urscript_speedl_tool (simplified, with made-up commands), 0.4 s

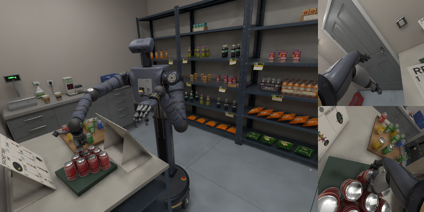R -542 584 897, 8 99 -14, -47 16 87, 46, tips 15 16 124, 23 77 126, 6 78 126, -10 42 56, -22 41 51. L -124 367 792, -26 82 -51, 37 57 73, 96, tips 15 12 123, 21 -106 124, 4 -106 125, -13 -107 122, -28 -104 102. Base. Camera 694, -3 34 94, 100 9 0

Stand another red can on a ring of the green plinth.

right: speedl(in_tool([-0.003, -0.002, 0.018, 0.00, 0.00, 0.00]), a=5)
right: rq_move(129)
right: set_thumb([-0.004, -0.070, 0.015])
right: set_index([0.004, 0.041, 0.006])
right: set_middle([0.001, 0.040, 0.009])
right: set_ring([0.001, 0.000, 0.000])
right: set_little([0.000, 0.000, 0.000])
left: speedl(in_tool([0.000, 0.000, 0.000, 0.00, 0.00, 0.00]), a=5)
left: rq_move(0)
left: set_thumb([0.000, 0.000, 0.000])
left: set_index([0.000, 0.000, 0.000])
left: set_middle([0.000, 0.000, 0.000])
left: set_ring([0.000, 0.000, 0.000])
left: set_little([0.000, 0.000, 0.000])
set_base([0.000, 0.000, 0.000])
